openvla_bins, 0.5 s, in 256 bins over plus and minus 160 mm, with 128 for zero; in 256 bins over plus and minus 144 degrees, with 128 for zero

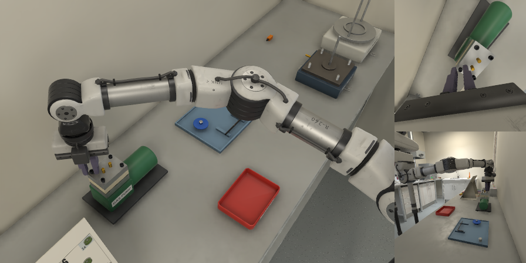R -253 88 872, -1 66 75, 99 -10 10, 14. Base. Camera 866, 3 -66 -75

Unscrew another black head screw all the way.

128 128 128 127 163 168 33 128 128 128
